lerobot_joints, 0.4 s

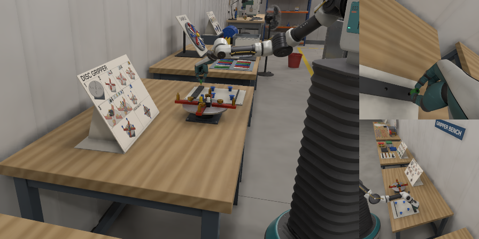R joints 14 50 63 28 -53 34, 427 -687 883, 0 0 -100, 68 -73 0, 2, tips 15 34 124, 16 58 125, 6 44 67, -10 40 59, -21 40 54. Torso joints 412. Base. Camera 1010 991 1327, -25 -90 -36, -97 26 1
{"j1.pos": 13.5, "j2.pos": 50.1, "j3.pos": 63.0, "j4.pos": 28.4, "j5.pos": -52.8, "j6.pos": 34.3, "grip.pos": 2, "thumb_x.pos": 15.3, "thumb_y.pos": 33.9, "thumb_z.pos": 124.1, "index_x.pos": 15.8, "index_y.pos": 57.8, "index_z.pos": 125.2, "middle_x.pos": 6.3, "middle_y.pos": 44.2, "middle_z.pos": 66.6, "ring_x.pos": -9.5, "ring_y.pos": 40.4, "ring_z.pos": 58.9, "little_x.pos": -21.4, "little_y.pos": 40.4, "little_z.pos": 53.6, "t1.pos": 412.0, "forward.pos": 0.0, "left.pos": 0.0, "turn_left.pos": 0.0}

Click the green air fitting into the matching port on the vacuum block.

{"j1.pos": 7.4, "j2.pos": 58.7, "j3.pos": 76.0, "j4.pos": 36.6, "j5.pos": -57.7, "j6.pos": 36.1, "grip.pos": 0, "thumb_x.pos": 16.1, "thumb_y.pos": 44.1, "thumb_z.pos": 121.2, "index_x.pos": 17.4, "index_y.pos": 47.1, "index_z.pos": 121.4, "middle_x.pos": 6.3, "middle_y.pos": 44.2, "middle_z.pos": 63.6, "ring_x.pos": -9.5, "ring_y.pos": 41.4, "ring_z.pos": 56.9, "little_x.pos": -21.4, "little_y.pos": 41.4, "little_z.pos": 51.6, "t1.pos": 412.0, "forward.pos": 0.0, "left.pos": 0.0, "turn_left.pos": 0.0}
